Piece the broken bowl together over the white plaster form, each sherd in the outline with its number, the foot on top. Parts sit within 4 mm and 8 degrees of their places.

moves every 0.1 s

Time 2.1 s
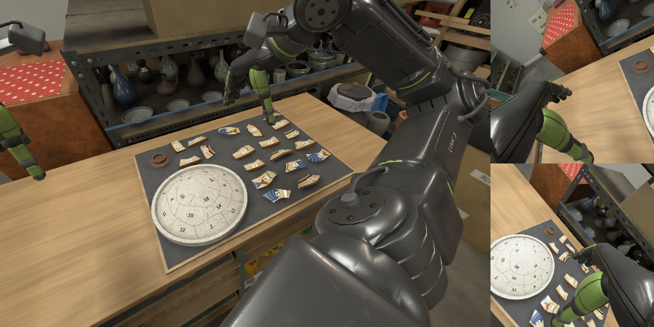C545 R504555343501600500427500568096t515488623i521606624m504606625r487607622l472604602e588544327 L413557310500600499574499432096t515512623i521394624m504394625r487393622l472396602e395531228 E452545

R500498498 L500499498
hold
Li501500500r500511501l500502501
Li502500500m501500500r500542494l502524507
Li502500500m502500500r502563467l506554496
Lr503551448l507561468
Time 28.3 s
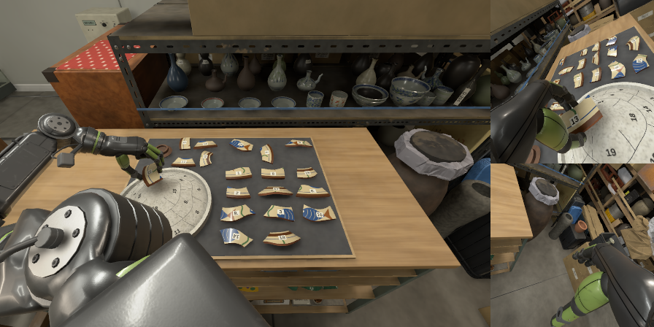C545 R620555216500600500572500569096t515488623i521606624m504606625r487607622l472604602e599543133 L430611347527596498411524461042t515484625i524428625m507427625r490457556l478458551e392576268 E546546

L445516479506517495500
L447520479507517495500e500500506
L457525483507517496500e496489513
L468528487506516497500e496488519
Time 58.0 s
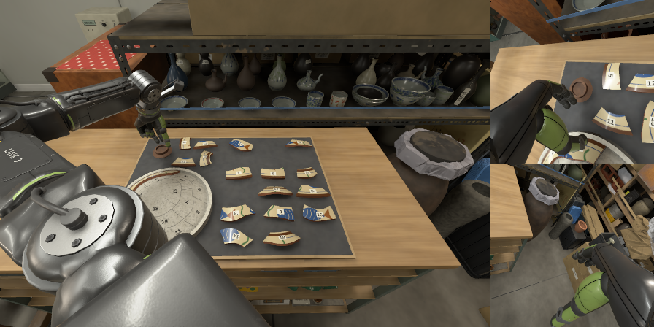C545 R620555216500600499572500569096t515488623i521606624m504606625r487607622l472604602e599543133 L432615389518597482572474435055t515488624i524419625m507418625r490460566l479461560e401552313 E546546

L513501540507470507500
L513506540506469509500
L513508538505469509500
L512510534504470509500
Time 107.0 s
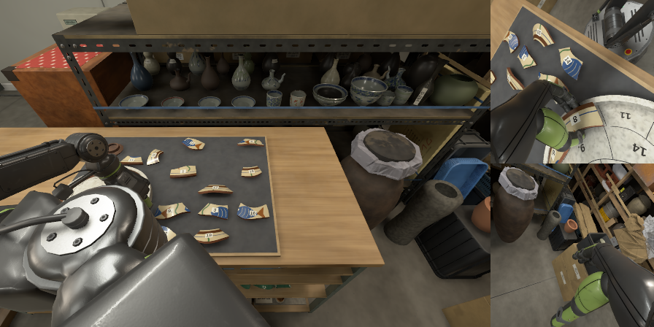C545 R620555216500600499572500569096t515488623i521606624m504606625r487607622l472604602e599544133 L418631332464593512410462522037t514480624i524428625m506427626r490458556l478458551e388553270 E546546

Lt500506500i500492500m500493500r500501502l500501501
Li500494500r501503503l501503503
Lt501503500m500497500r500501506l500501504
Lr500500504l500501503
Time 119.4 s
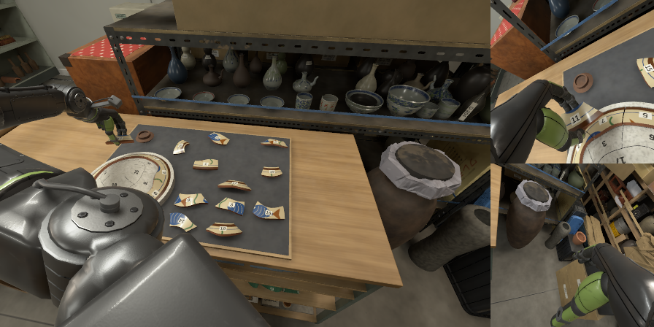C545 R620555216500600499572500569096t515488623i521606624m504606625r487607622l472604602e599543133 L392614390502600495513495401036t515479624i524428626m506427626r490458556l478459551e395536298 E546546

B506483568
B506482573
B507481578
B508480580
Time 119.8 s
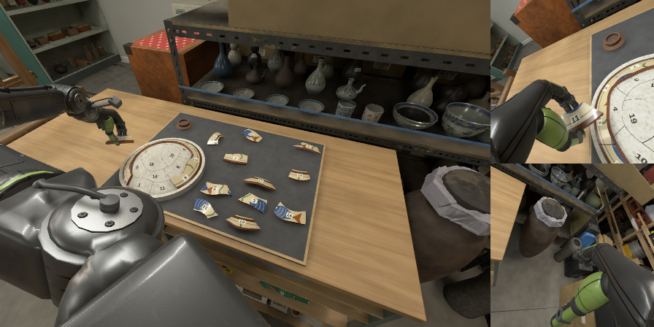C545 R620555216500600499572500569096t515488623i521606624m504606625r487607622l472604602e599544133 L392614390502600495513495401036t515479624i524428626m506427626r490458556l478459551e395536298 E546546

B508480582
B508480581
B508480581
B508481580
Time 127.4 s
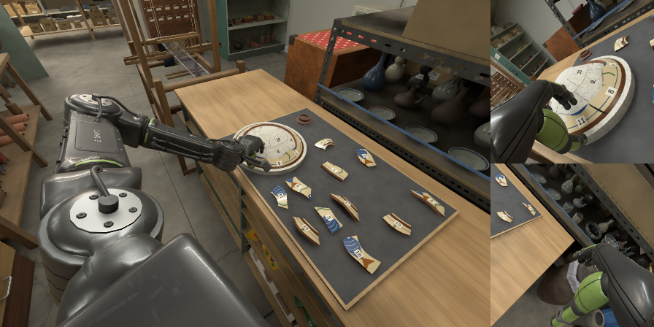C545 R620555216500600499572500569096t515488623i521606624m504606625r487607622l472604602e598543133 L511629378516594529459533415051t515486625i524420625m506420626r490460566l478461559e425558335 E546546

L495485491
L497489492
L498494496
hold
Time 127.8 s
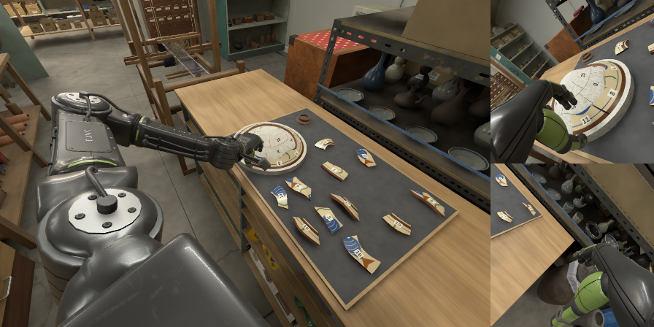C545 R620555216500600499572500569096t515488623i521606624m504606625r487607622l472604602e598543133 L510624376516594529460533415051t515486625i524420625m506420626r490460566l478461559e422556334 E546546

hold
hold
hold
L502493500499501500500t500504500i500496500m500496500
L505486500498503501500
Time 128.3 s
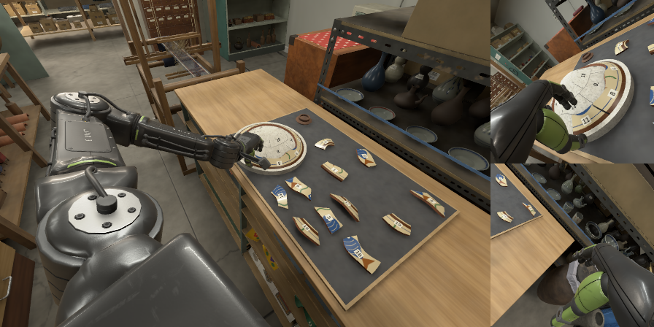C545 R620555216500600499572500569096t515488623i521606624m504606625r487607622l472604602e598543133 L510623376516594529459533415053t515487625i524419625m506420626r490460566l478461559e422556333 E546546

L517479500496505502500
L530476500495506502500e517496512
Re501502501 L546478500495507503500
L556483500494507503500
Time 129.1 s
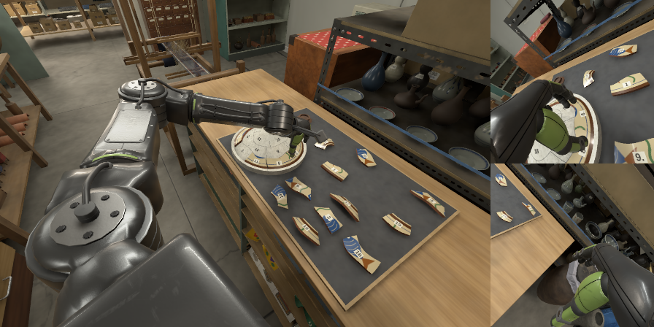C545 R620555216500600499572500569096t515488623i521606624m504606625r487607622l472604602e598544133 L549612375511599512441516421059t515490625i524416625m506417626r490460566l478461559e452556346 E546546

Re500500500 L561507500495507504500e562499506
L558510500496507504500e561503500
L552514499496507503500e556506495
Re500500500 L542516499496507503500
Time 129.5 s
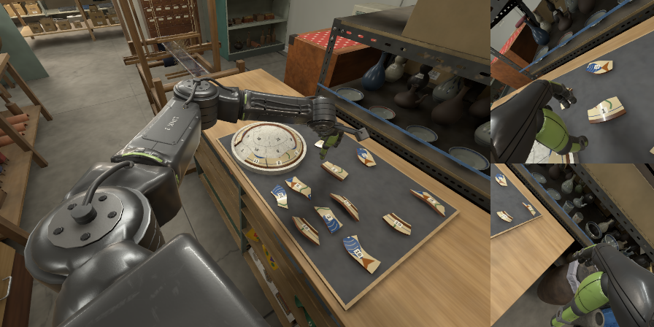C545 R619555216500600499572500569096t515488623i521606624m504606625r487607622l472604602e597543132 L574616375506600504432507427059t515490625i524416625m506417626r490460566l478461559e478556346 E546546

L528514500497505503500
L515511501498503502500
L506505501
hold
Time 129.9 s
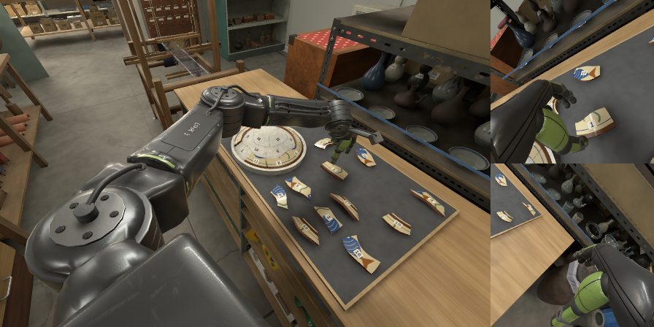C545 R619555216500600499572500569096t515488623i521606624m504606625r487607622l472604602e598543133 L583621374502600500428502430059t515490625i524416625m506417626r490460566l478461559e489559344 E546546

hold
hold
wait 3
L498499500
hold
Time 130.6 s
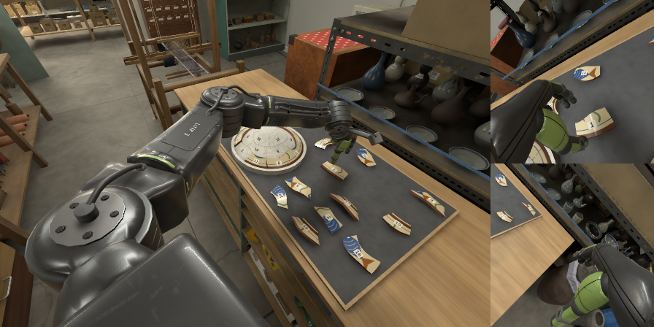C545 R619555216500600499572500569096t515488623i521606624m504606625r487607622l472604602e598543133 L583621375503600500428502430059t515490625i524416625m506417626r490460566l478461559e489559344 E546546

L498499500
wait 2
L499507500
L499515500
L499523499
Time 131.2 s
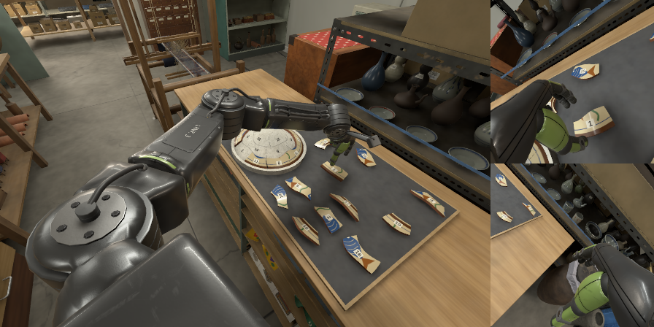C545 R619555216500600499572500569096t515488623i521606624m504606625r487607622l472604602e598543133 L583625375503600500428502430059t515490625i524416625m506417626r490460566l478461559e489560343 E546546

L500527499500500499500
L499527500
L499522500
L499515500
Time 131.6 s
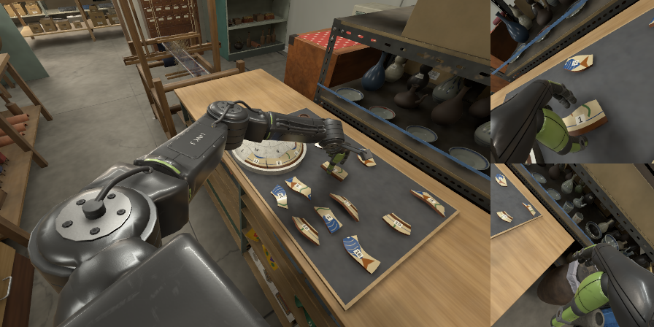C545 R619555216500600499572500569096t515488623i521606624m504606625r487607622l472604602e598543133 L583636374503600500428502430059t515490625i524416625m506417626r490460566l478461559e491567342 E546546

L499510500t500494500i500506500m500506500
L499505500t500498500i500501500m500501500
Lt500493500i499503500m500503499r500500499l501500499
L499499500t500496500i500505500m500506500r500500501l501500500
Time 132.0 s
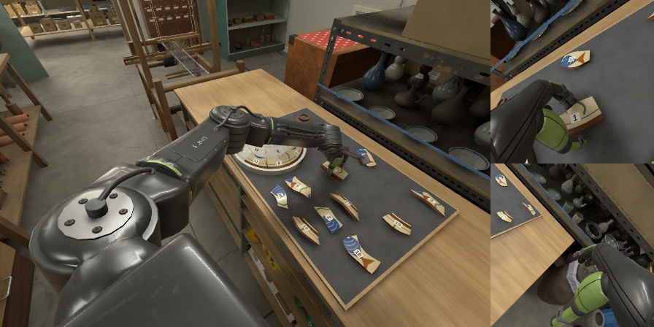C545 R619555216500600499572500569096t515488623i521606624m504606625r487607622l472604602e598543133 L583639374503600500428502430053t515487625i524419625m506419625r490460566l479461559e492568341 E546546

L499499500t500496500i500505500m500505500
Lt500496500i500505500m500505500r500500501l500500501
Lt500499500i500501500m500501500
Lt501495499i500502499m500502499r500500499l500500499
Lt501491498i499504499m500504498r500500497l500500497
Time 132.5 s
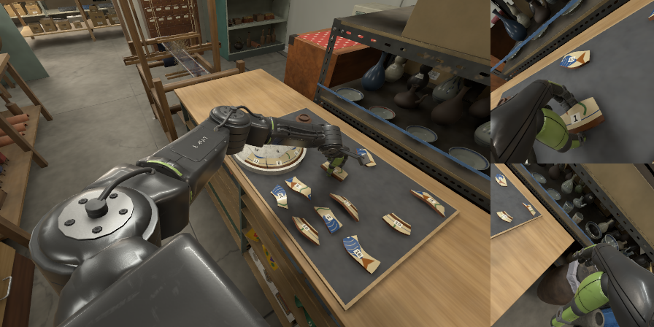C545 R619555216500600499572500569096t515488623i521606624m504606625r487607622l472604602e598543133 L583639374503600500428502430045t515483625i524423625m506425625r490460566l479461560e492568341 E546546

Lt501488498i499506499m500505498
Lm500505499r500500497l501500497e499505499
Li500507499m500505499r500500497e497514497
Lr500500497l501499498e497519495
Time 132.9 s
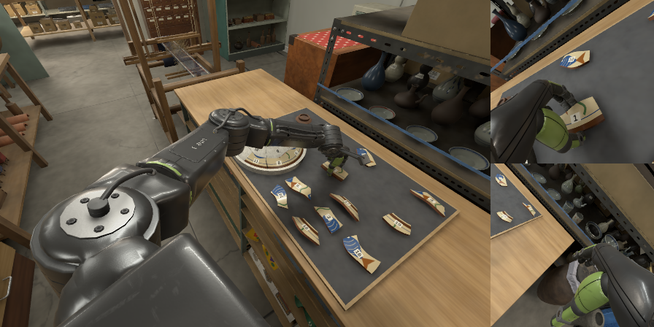C545 R619555216500600499572500569096t515488623i521606624m504606625r487607622l472604602e598544133 L583639374503600500428502430043t515482624i524423625m507425625r490460562l479461556e491571341 E546546

Re500499500 Lr500500497l500500498e497520494
Lr500500497l500500498e498520493
L498499500e499520493
Lr500499497l500499498e500519492
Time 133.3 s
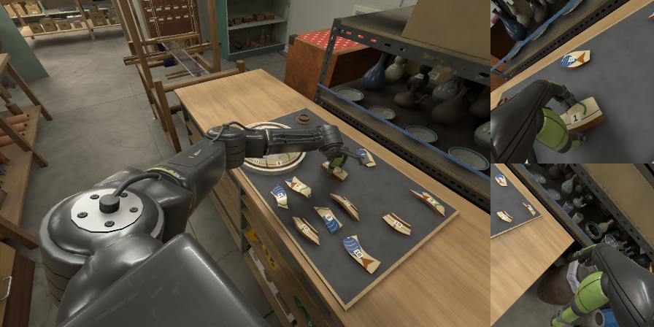C545 R619555216500600499572500569096t515488623i521606624m504606625r487607622l472604602e598543133 L583639374503600500428502430043t515482624i524424625m507425625r491460559l479460553e490580338 E546546

L499499500e502520490
Le503520489
L498500500r499499499l500499499e504519489
Le505518488
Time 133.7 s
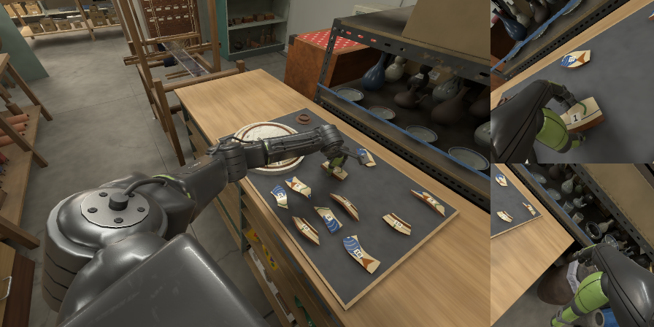C545 R619555216500600499572501569096t515488623i521606624m504606625r487607622l472604602e598544133 L583639374503600500428502430043t515482624i524424625m507425625r490459557l479459552e491588334 E546546

Le506517487
L498499500r500498499e507517486
Le509516485
L499497500500500500500
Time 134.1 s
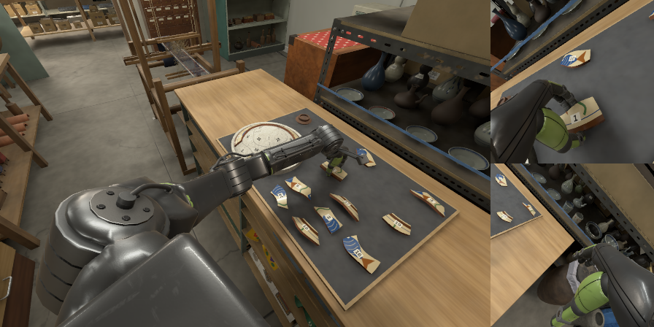C545 R619555216500600499572500569096t515488623i521606624m504606625r487607622l472604602e598543133 L583639374504600500428503431043t515482624i524424625m507425625r490458556l478459551e493595328 E546546

L498493500e504503497
L498486501
L499481500
L497476501
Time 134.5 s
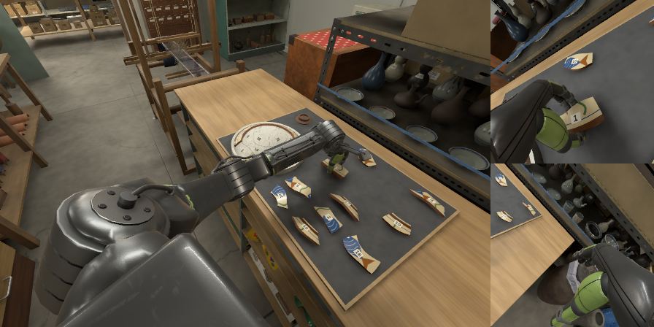C545 R619555216500600499572501569096t515488623i521606624m504606625r487607622l472604602e598544133 L583635374503600500428502430043t515482624i524424625m507425625r490457556l478459551e494595327 E546546

L493473501500500499500
L480470503501501498500
L465466506502502496500
L452469509503503496500
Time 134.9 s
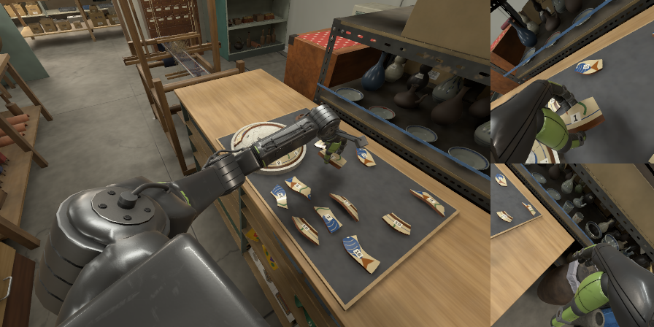C545 R619555216500600499572501569096t515488623i521606624m504606625r487607622l472604602e598544133 L575622376507600502427506431043t515482624i524424625m507425625r490457556l478459551e485595331 E546546

L447474510503503496500
L444481510503503496500
L443485511502503496500
L442489511502502496500
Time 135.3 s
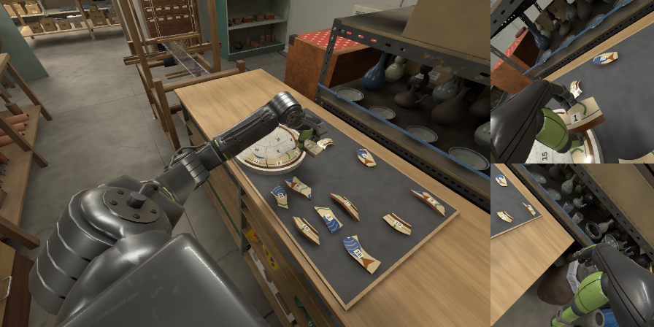C545 R620555216500600499572500569096t515488623i521606624m504606625r487607622l472604602e598544133 L553613381513599506425514435043t515482624i524424625m507425625r490457556l478459551e463595334 E546546

L443492511503502495500e440490496
L442495511503503495500
L442497512502503496500
L443501511502503496500
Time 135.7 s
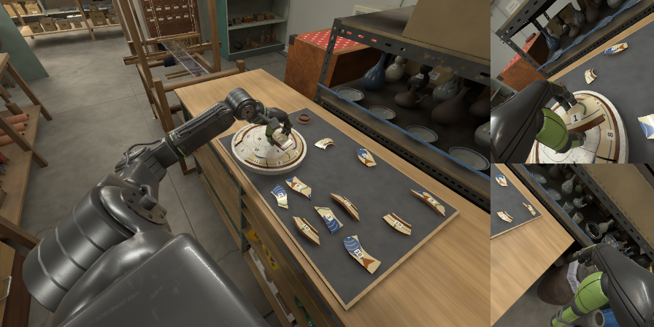C545 R620555216500600499572500569096t515488623i521606624m504606625r487607622l472604602e599544133 L528611386520598509424521438043t515482624i524424625m507425625r490457556l478459551e437589330 E546546

L444504511502503496500
L445509512502503496500
L447515513502503496500e468494477
L453522512502503496500
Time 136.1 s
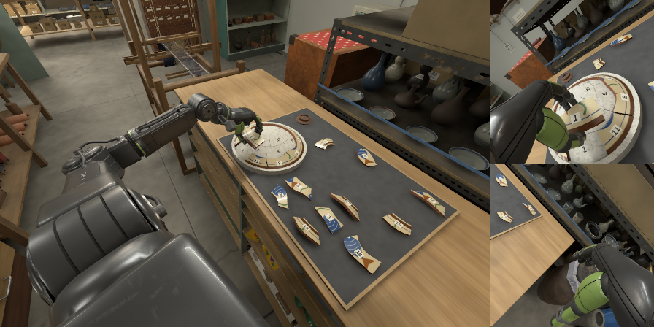C545 R620555216500600499572500569096t515488623i521606624m504606625r487607622l472604602e599544133 L505615392527596511424529442043t515482624i524424625m507425625r490457556l478459551e419583322 E546546

L464528510502502495500
L479527507502502496500
L492520504
L499511502501501500500
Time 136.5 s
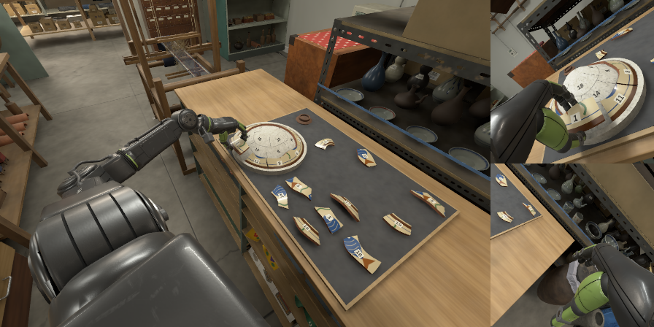C545 R620555216500600499572500569096t515488623i521606624m504606625r487607622l472604602e599544133 L495626396533594513424534445043t515482624i524424625m507425625r490457556l478459551e418590316 E546546

hold
hold
hold
hold
hold
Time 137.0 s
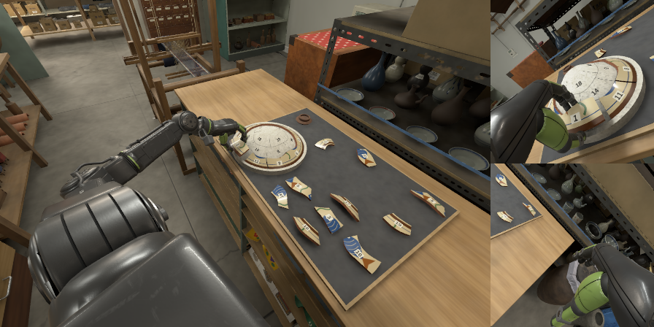C545 R620555216500600499572500569096t515488623i521606624m504606625r487607622l472604602e599544133 L495627396533594513424534445043t515482624i524424625m507425625r490457556l478459551e418591316 E546546

L501499499
hold
hold
L501499499
L503503500500500499500
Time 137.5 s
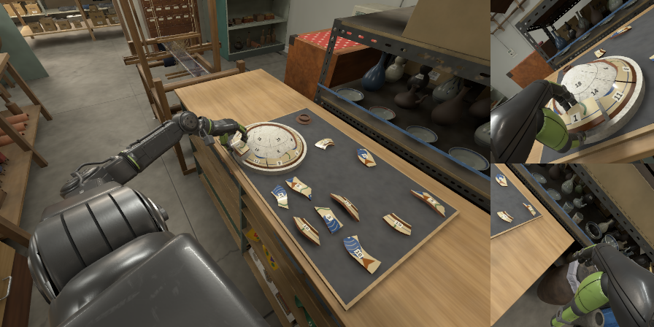C545 R620555216500600499572500569096t515488623i521606624m504606625r487607622l472604602e599544133 L495627396533594513424534445043t515482624i524424625m507425625r490457556l478459551e418591316 E546546

L506507502
L507508502499501498500
L507507502
L504505501
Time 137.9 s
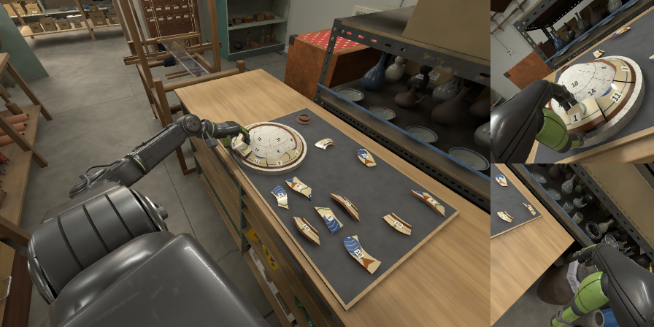C545 R620555216500600499572500569096t515488623i521606624m504606625r487607622l472604602e599544133 L498631396535593512424535446043t515482624i524424625m507425625r490457556l478459551e421593317 E546546

L502502501
hold
L500499499
hold
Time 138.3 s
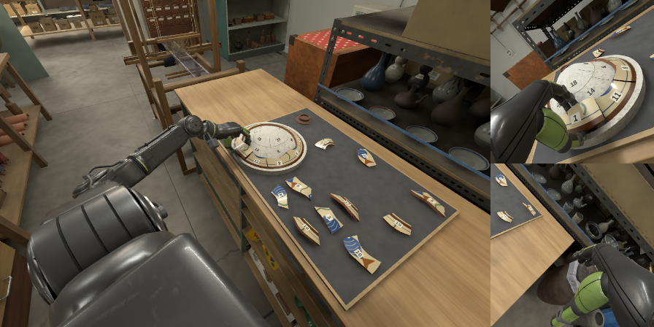C545 R620555216500600499572500569096t515488623i521606624m504606625r487607622l472604602e599544133 L498632397535593512424535446043t515482624i524424625m507425625r490457556l478459551e422594317 E546546

hold
Lt501491499i499504500m500503500
Lt500497500i500501500m500501500
Lt500501500i500499500m500499500
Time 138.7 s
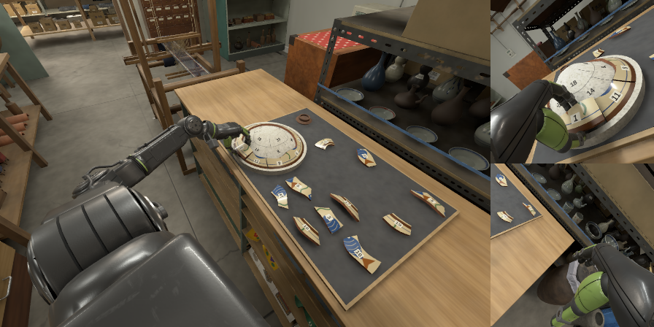C545 R620555216500600499572500569096t515488623i521606624m504606625r487607622l472604602e599544133 L498632396535593512424536446044t515483624i524423625m507425625r490457556l478459551e422594317 E546546

Lt500503500i500497500m500497500
Lt500505500i500495500m500495500
Lt500506500i500493500m500494500r500500503l500501502
Lt500504500i500496500m500495500r500501504l500502505
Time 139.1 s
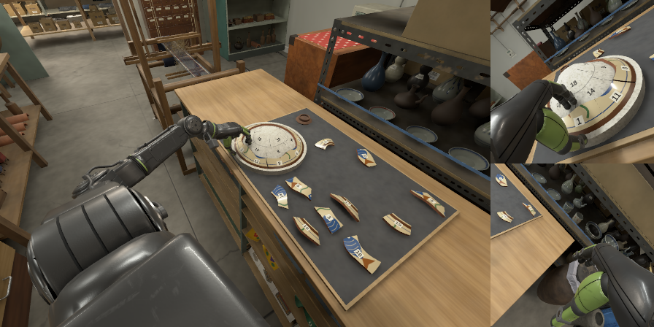C545 R620555216500600499572500569096t515488623i521606624m504606625r487607622l472604602e599544133 L498631397535593512424536446055t515488624i524418625m507419625r490457558l478459552e422594317 E546546

Li500497500r500502507l500501504
L500499500i500498500r500501504
Li500498500r500499503l500500502
L499498499i500498500r500500502
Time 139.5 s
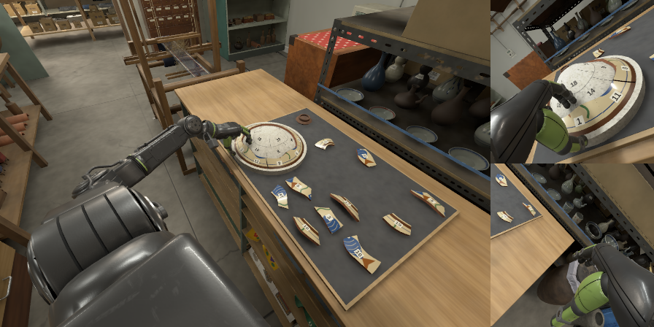C545 R620555216500600499572500569096t515488623i521606624m504606625r487607622l472604602e599544133 L498631397535593512424536446058t515489624i524416625m507417625r490458563l478460556e422594317 E546546

L498496499
L497494498i500501500l501500502
L494490496r500500502
L492486495r500500502
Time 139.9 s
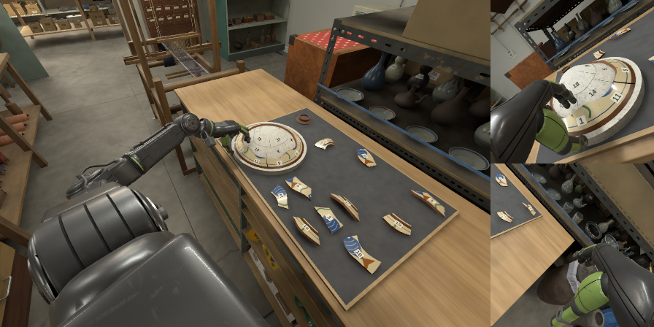C545 R620555216500600499572500569096t515488623i521606624m504606625r487607622l472604602e599544133 L496628395535593512424536446058t515489624i524416625m507417625r490459565l479460559e420593316 E546546

L491484495r500501501l500500501
L492486496l500501501
L495491497
hold
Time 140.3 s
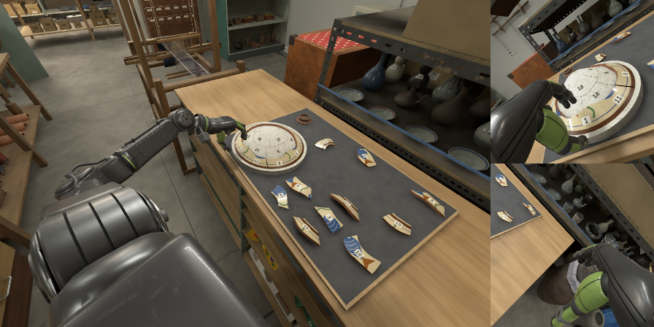C545 R620555216500600499572500569096t515488623i521606624m504606625r487607622l472604602e599544133 L494624394535593512424536446057t515489624i524417625m507417625r490460566l479461560e417590315 E546546

hold
hold
hold
L501493499500501501500t500499500
L503486496499501502500t500495500i500503500m500502500l500500499
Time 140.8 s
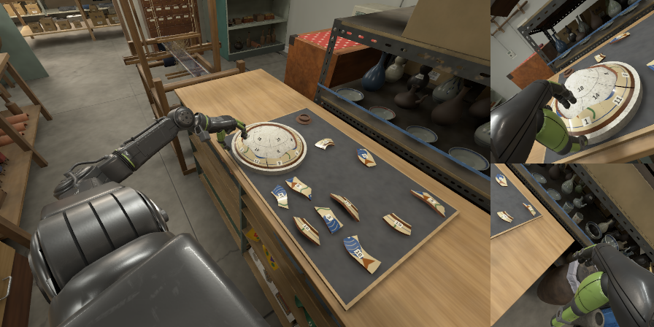C545 R620555216500600499572500569096t515488623i521606624m504606625r487607622l472604602e599544133 L494622394534593512423535446057t515489624i524417625m507417625r490460566l479461560e416589315 E546546

L510477487498502503500t500496500i500504500m500503500l500499500e492481506
L518474476498504505500t500496500i500503500
L528477464498505505500t500501500i500501500m499500500l500500501
L535485454497504505500t500496500i500502500m500502500l501500500
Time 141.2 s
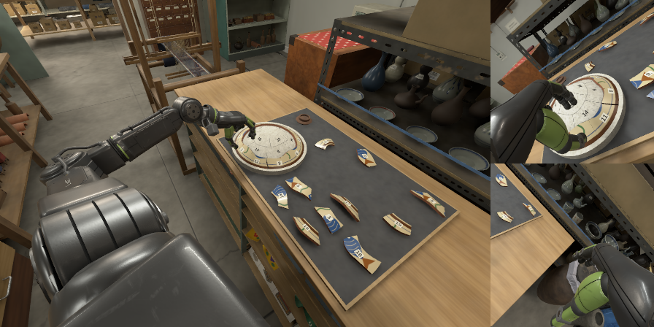C545 R620555216500600499572500569096t515488623i521606624m504606625r487607622l472604602e599544133 L503613382528596507418528450051t515486624i524420625m506420625r490460566l478461560e413581318 E546546

L537494450497504506500t500501500i500501500m500501500
L537500451497504506500
L538506452497504505500t500502500
L537511453497504505500e518511512
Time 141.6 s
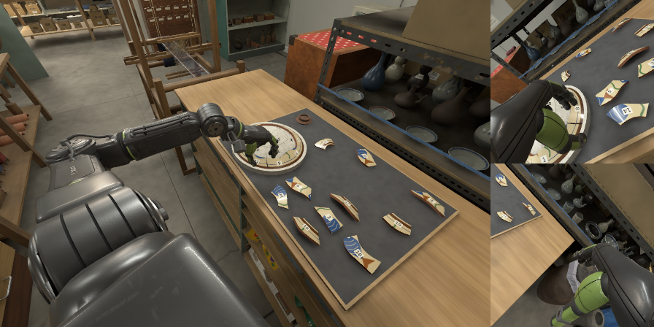C545 R620555216500600499572500569096t515488623i521606624m504606625r487607622l472604602e599544133 L518614360520598502413518454050t515486624i524421625m506421625r490460566l479461559e415576323 E546546

L533514459498504505500e526525509
L528516466498504505500e527530505
L520514477498503504500
L511510487498502502500
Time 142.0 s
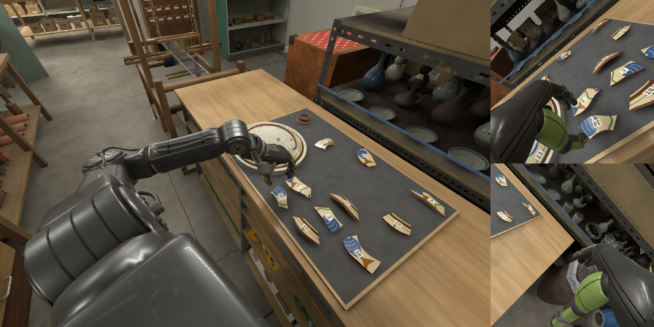C545 R620555216500600499572500569096t515488623i521606624m504606625r487607622l472604602e598543133 L529620347513599498410511458050t515486624i524421625m506421625r490460566l479461559e426587325 E546546

L504505494
hold
hold
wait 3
L499500501
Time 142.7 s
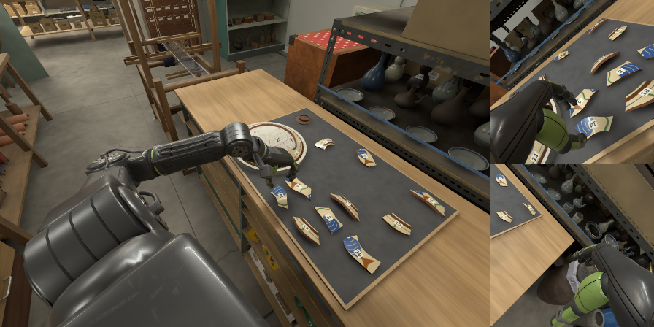C545 R620555216500600499572500569096t515488623i521606624m504606625r487607622l472604602e598543133 L529621346513599497410511459050t515486624i524421625m506421625r490460566l479461559e427588325 E546546

hold
hold
hold
L501507499
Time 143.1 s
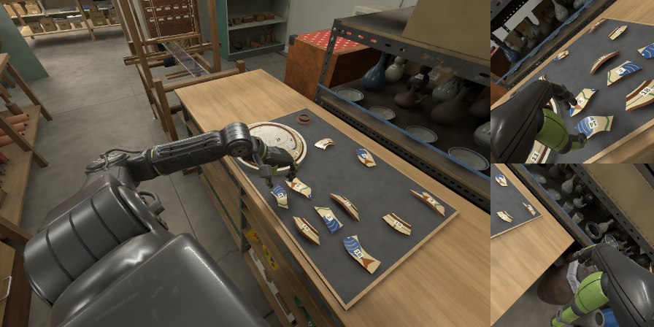C545 R620555216500600499572500569096t515488623i521606624m504606625r487607622l472604602e598543133 L529622347513599498410511459050t515486624i524421625m506421625r490460566l479461559e427588325 E546546

L502515499
L502523499
L503527500
L503526499
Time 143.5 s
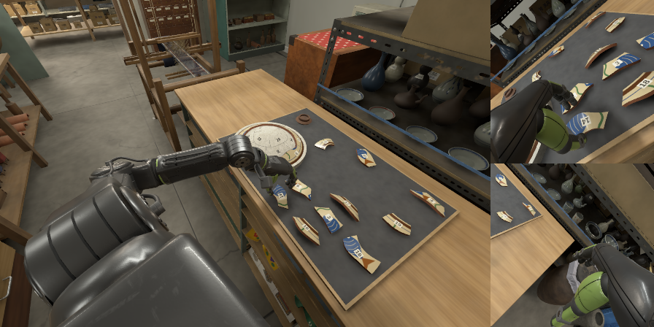C545 R620555216500600499572500569096t515488623i521606624m504606625r487607622l472604602e598543133 L530632346513599497410511459050t515486624i524421625m506421625r490460566l479461559e428593323 E546546

L502522499
L501516500
L501511499t500494500i500506500m500506500
L500506500t500498500i500501500m500501500
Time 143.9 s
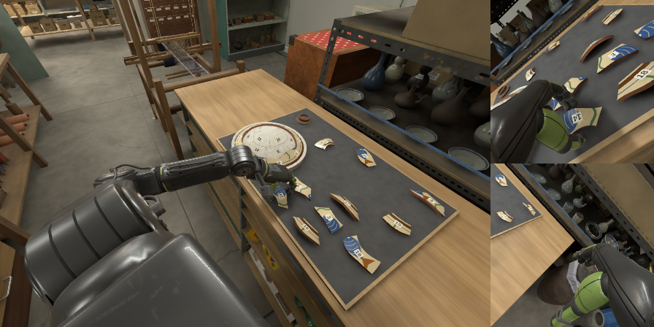C545 R620555216500600499572500569096t515488623i521606624m504606625r487607622l472604602e598543133 L531639346513599497410511459045t515483624i524424625m506424625r490460566l479461559e429596321 E546546

L500501500t500493500i500503500m500503500r500500499l500500499
Lt500496500i500505500m500505500r500500501l500501500
Lt500496500i500505500m500505500r500500501
Lt500496500i500505500m500505500l500500501
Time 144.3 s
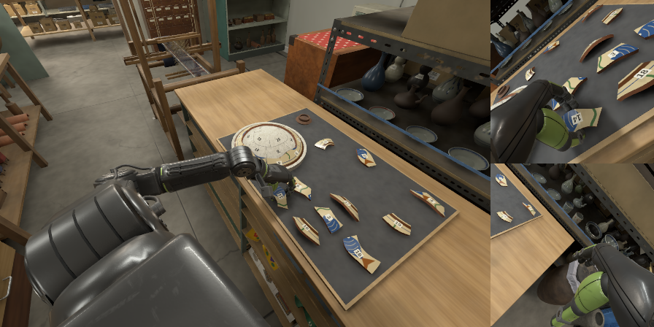C545 R620555216500600499572500569096t515488623i521606624m504606625r487607622l472604602e598543133 L531639346513599497410511459037t515480625i524428625m506427625r490460566l479461560e429596321 E546546

Lt500499500i499500500m500501500
Lt500495499i500501500m500502499r500500499l500499499
L500500500t501491498i500503499m500504498r500500497l500500497
L500499500t501488498i500504499m500506498
L500496500t500490498r500500497l501500497
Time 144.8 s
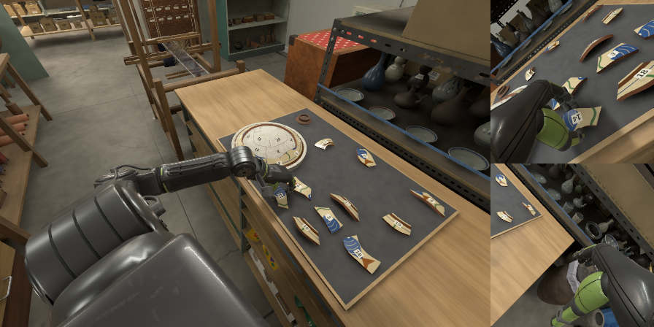C545 R620555216500600499572500569096t515488623i521606624m504606625r487607622l472604602e598543133 L531639346513599497410511459034t516478624i524430625m507427625r490460564l479461557e429597321 E546546

L499491500t500490498i499504499m499508498r500500497
L499485500t500490498r500500497l501499498
L499481500500501500500r500500497l500500498
L499482501500505501500r500500497l500500498
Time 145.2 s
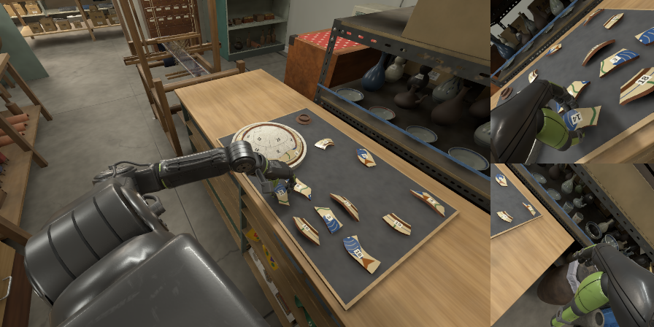C545 R620555216500600499572500569096t515488623i521606624m504606625r487607622l472604602e598543133 L531634346513599498409511459034t516478624i523431625m506427625r491460561l479460555e429594322 E546546

L499484502500510503500
L497484506499519506500r500499498l500499498
L495482511499527507500
L493481515500531507500
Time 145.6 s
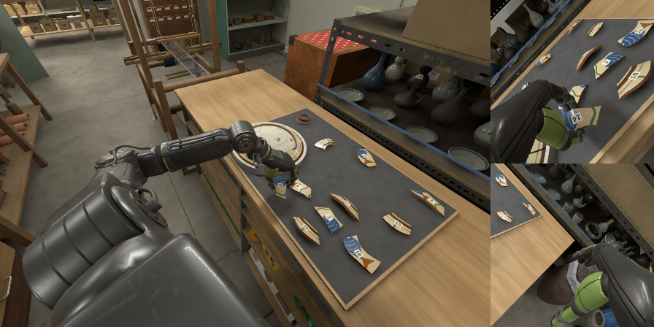C545 R620555216500600499572500569096t515488623i521606624m504606625r487607622l472604602e598543133 L530627349505600495401504484034t516478624i523431625m506428625r491460558l479460552e431587329 E546546

L492483516501532507500t499489498r499499498l500499499
L491485516502532507500
L490487517503532507500
L490489518503532507500r500498499l500499499
